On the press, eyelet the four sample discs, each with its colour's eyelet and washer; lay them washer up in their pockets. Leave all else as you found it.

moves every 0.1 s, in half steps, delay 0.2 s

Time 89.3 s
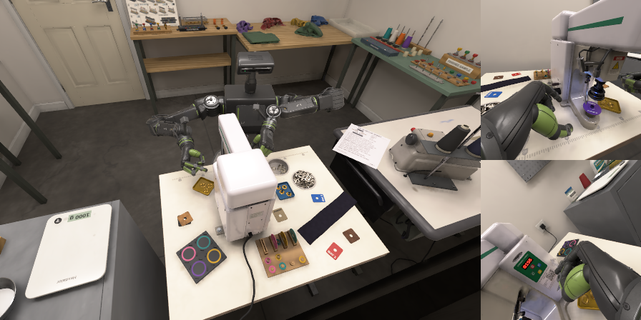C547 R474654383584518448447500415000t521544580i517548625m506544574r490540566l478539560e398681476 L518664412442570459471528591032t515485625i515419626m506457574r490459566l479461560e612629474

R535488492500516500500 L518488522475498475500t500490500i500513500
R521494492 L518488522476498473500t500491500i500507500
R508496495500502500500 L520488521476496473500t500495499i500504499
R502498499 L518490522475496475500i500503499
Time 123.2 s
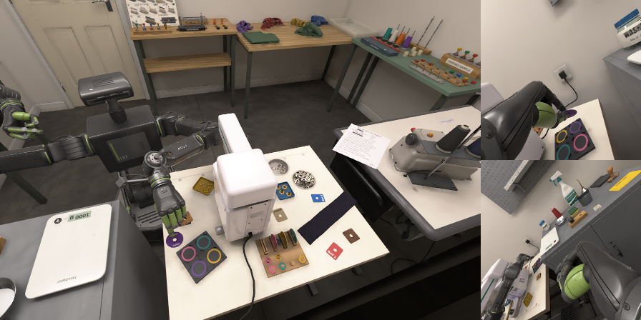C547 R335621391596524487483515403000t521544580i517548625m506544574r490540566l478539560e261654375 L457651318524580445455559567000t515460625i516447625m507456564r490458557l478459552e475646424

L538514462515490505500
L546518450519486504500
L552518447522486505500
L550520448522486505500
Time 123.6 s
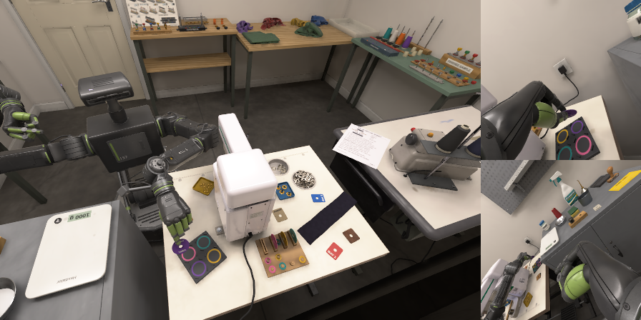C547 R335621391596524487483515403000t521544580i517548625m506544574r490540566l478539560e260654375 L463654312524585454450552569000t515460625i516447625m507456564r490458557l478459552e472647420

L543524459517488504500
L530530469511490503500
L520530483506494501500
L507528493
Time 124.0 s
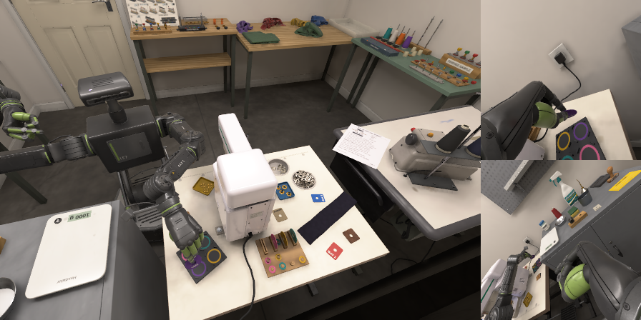C547 R335621391596524487483515403000t521544580i517548625m506544574r490540566l478539560e261654375 L473660303524592469441539571000t515460625i516447625m507456564r490458557l478459552e458647409

L504516500500500500500
hold
hold
hold
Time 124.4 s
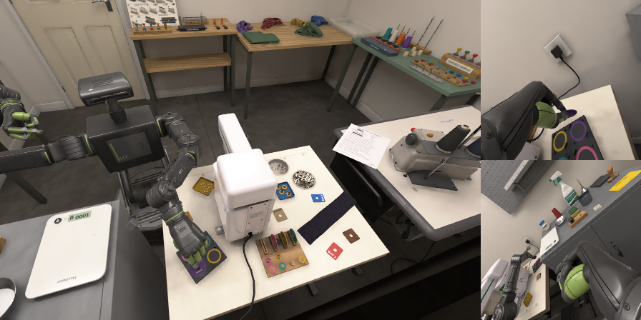C547 R335621391596524487483515403000t521544580i517548625m506544574r490540566l478539560e261654375 L474665302524593472440537571000t515460625i516447625m507456564r490458557l478459552e455650406

hold
L499498503
hold
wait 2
L503508505
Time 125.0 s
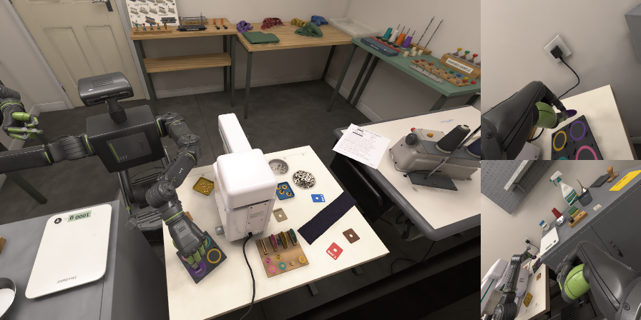C547 R335621391596524487483515403000t521544580i517548625m506544574r490540566l478539560e261654375 L474665302524593471440537571000t515460625i516447625m507456564r490458557l478459552e456650407

L505518508
L506524510e521502511
L504520507e514502508
L503514505
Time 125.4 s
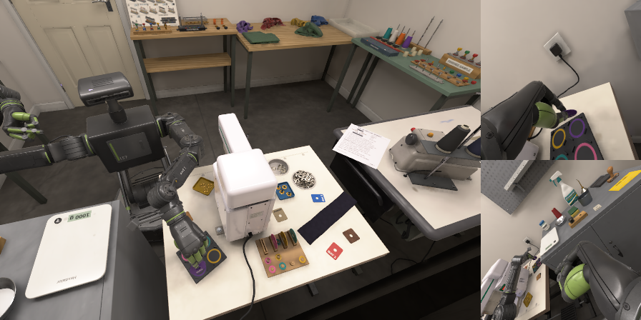C547 R335621391596524487483515403000t521544580i517548625m506544574r490540566l478539560e261654375 L474667303524593471440537571000t515460625i516447625m507456564r490458557l478459552e458651407

L501512502t501495499i501507498
Lt500498499i500502499
L501500502t500501500i500499500
Lt500503500i499496500
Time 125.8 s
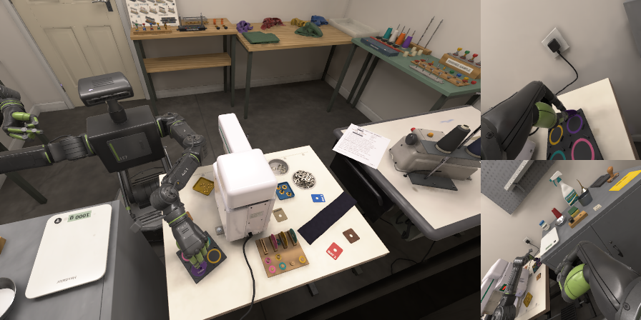C547 R335621391596524487483515403000t521544580i517548625m506544574r490540566l478539560e261654375 L475671303524593471440537571000t515460625i516448626m507456564r490458557l478459552e460652409

Lt500505500i499495500
Lt500508500i499492500m500501504r500501504l500501502
Lt500506500m500500504l501503503
Lt500503500m500500503l500501503
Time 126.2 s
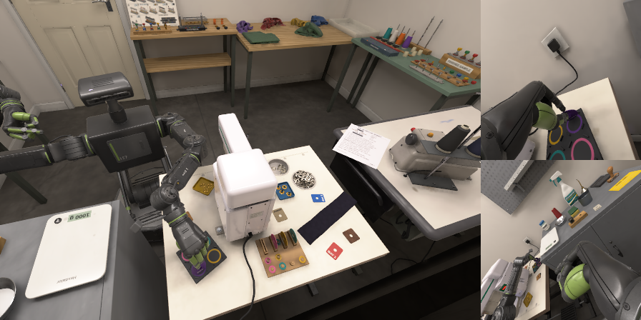C547 R335621391596524487483515403000t521544580i517548625m506544574r490540566l478539560e261654375 L475671303524593471440537571000t515464625i516443625m507456564r490458558l478459552e460652409

Lm500500502r500500502
Lm500500502r500500502l500500502
Lm500500502r500500502
L497502507m500500502r500500502
L492506514m500500502r500500502l501500502
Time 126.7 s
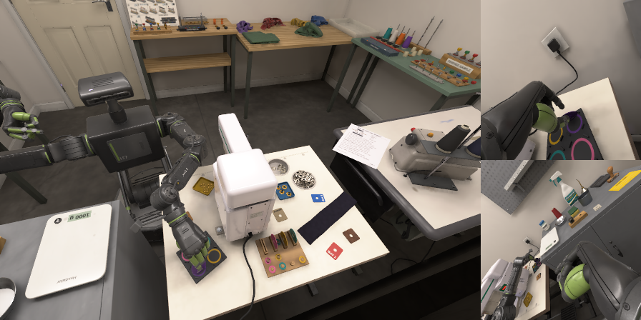C547 R335621391596524487483515403000t521544580i517548625m506544574r490540566l478539560e261654375 L475671303524593471440537571006t515468625i515438625m507456569r490459562l478460556e460652409

L492512517m500500502r500500502
L491516515m499500502
L491518512m499500502r500501501l500500502
L493518511l500500501
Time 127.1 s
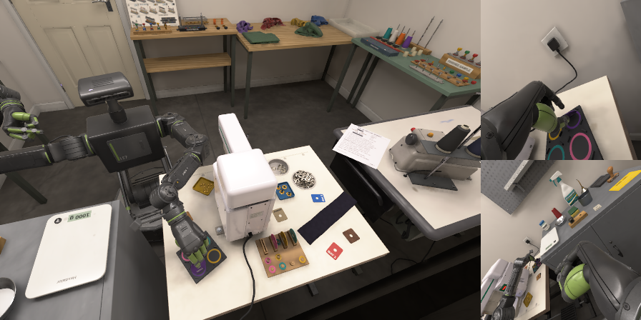C547 R335621391596524487483515403000t521544580i517548625m506544574r490540566l478539560e261654375 L473672305524593471440538571007t515468625i515438626m507456572r490459565l479461558e463653410

L496516509m500500502
L497514507m500500501
L495508508
L495502508
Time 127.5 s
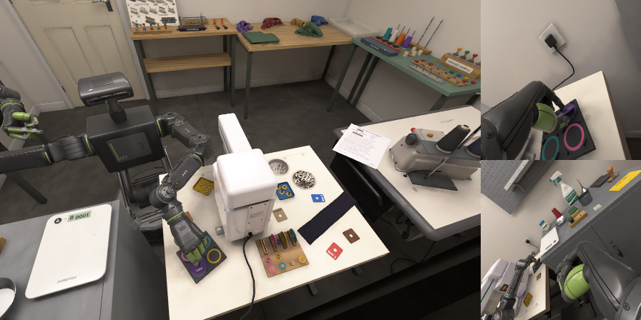C547 R335621391596524487483515403000t521544580i517548625m506544574r490540566l478539560e261654375 L471676308524593471440538570007t515468625i515438626m506456574r490460566l478461559e466654412

L501500502
L507498496
L509498492
L508498490
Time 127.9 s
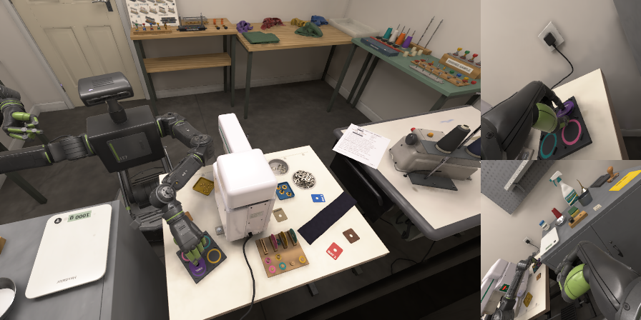C547 R335621391596524487483515403000t521544580i517548625m506544574r490540566l478539560e261654375 L471677308524593471440538571007t515468625i515438626m506456574r490460566l478461559e467655413

hold
L502498499
L502488503
L499476506
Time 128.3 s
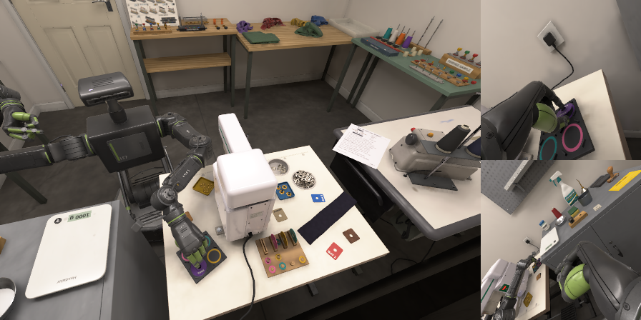C547 R335621391596524487483515403000t521544580i517548625m506544574r490540566l478539560e261654375 L472677307524593471440537571007t515468625i515438626m506456574r490460566l478461559e465655411

L495458510
L491446512
L494462509e493474504
L499486503e496488500
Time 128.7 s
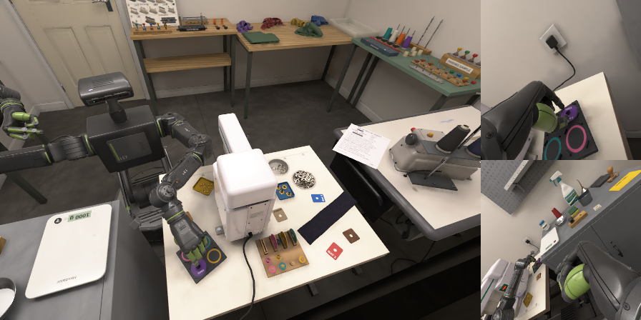C547 R335621391596524487483515403000t521544580i517548625m506544574r490540566l478539560e261654375 L471673308524593471440537571007t515468625i515438626m506456574r490460566l478461559e465653412

Le498496501
hold
hold
L500516504
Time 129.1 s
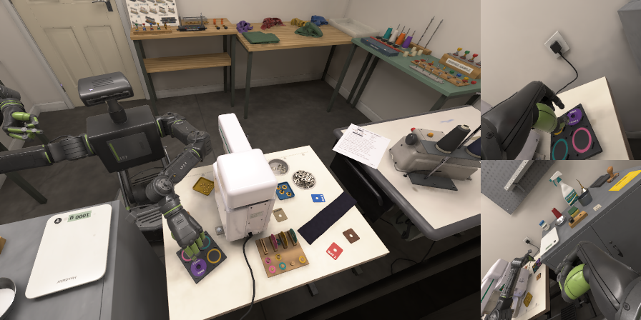C547 R335621391596524487483515403000t521544580i517548625m506544574r490540566l478539560e261654375 L471668308524593471440537571007t515468625i515438626m506456574r490460566l478461559e464650412

L498534508
L500540507
L500536504
L502524499
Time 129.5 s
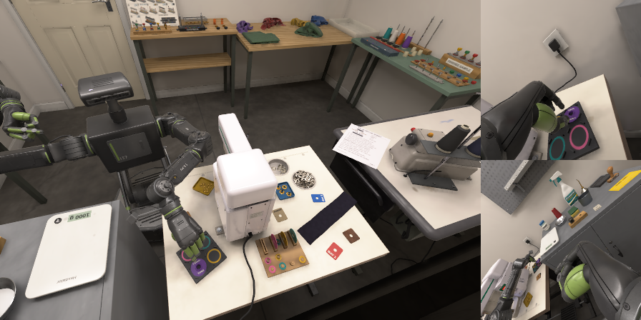C547 R335621391596524487483515403000t521544580i517548625m506544574r490540566l478539560e261654375 L470671309524593471440538571007t515468625i515438626m506456574r490460566l478461559e466651413

L506512494
L507504493
L509500492
L509498492
